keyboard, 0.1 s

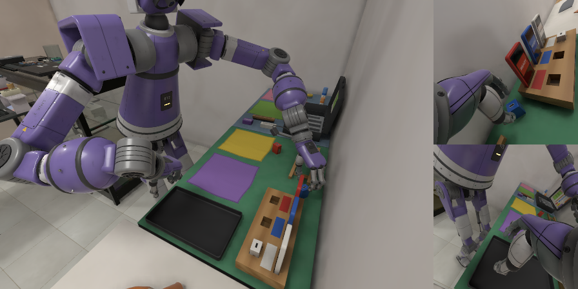R -164 434 442, -15 99 8, 47 -1 88, 64, tips 15 8 124, 24 86 126, 6 87 125, -10 41 66. L 289 486 498, 5 99 -11, -35 12 93, 42, tips 15 -18 125, 24 -75 125, 6 -75 125, -10 -41 66. Base. Camera 1351, -1 55 83, 100 2 0

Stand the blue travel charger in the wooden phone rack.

L> f5 s1 x1
